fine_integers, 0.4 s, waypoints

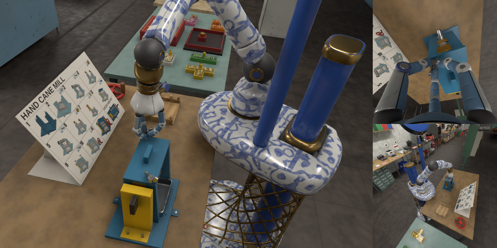R 212 407 224, 0 6 -100, -90 43 2, 12, tips 0 -16 146, 11 6 145, -12 7 145. Base. Camera -218 883 807, 40 -65 -65, -81 -58 8
21201,40705,22390,-16651,26279,751,1218,0,-1593,14594,1073,632,14480,-1217,671,14521,0,0,0

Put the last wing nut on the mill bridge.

21191,40626,22192,-16795,26486,-97,0,0,-277,13913,-5,-126,13812,18,-377,13728,-2,-26,-1
